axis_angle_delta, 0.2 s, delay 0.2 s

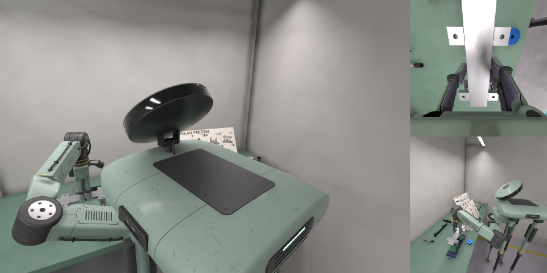R 584 150 1016, 0 0 -100, -97 26 0, 48. Base. Camera -350 326 1580, 69 -64 -33, -67 -74 3

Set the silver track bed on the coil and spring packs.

position: -0.1 0.0 -0.7; gripper: 3.8
base: 0.0 0.0 0.0
